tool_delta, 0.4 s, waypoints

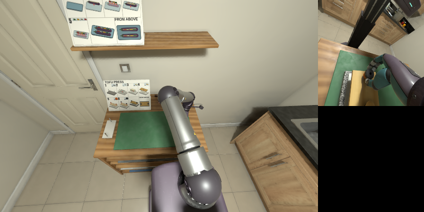R 190 815 472, 0 100 0, -38 0 -92, 28, tips 13 24 125, 24 67 126, 6 67 125, -10 43 56, -22 42 51. Base. Camera 934, 0 77 63, 100 0 0

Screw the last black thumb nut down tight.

R503501501500501433513t501493500i500507500m500508500r500498504l500499504
